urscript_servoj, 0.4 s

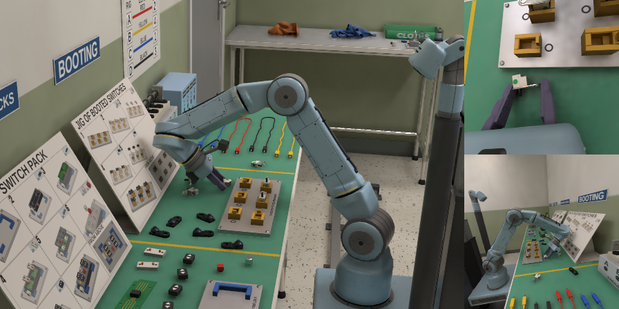R joints 18 30 18 92 -64 132 -54, 451 -72 14, -69 -13 -71, -18 98 0, 43. Torso joints 235. Base. Camera 195 1543 730, 13 -92 -36, -99 -15 2
servoj([0.3100, 0.5199, 0.3211, 1.6077, -1.1112, 2.3014, -0.9424])
rq_move(104)
set_torso([0.235])
set_base([0.000, 0.000, 0.0000])

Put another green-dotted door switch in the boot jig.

servoj([0.4299, 0.3311, 0.4193, 1.7158, -0.8794, 1.9665, -0.7274])
rq_move(136)
